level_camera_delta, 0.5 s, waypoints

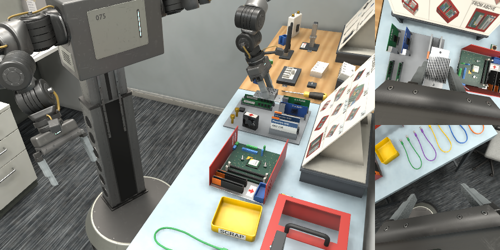R -321 624 690, 35 88 -31, -66 0 -75, 110. L 279 668 1137, 38 90 -20, -46 0 -89, 47. Base. Camera 857, -2 58 81, 100 3 0

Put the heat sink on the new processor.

R500500500500500500500 L445555347500500500496 B500500500
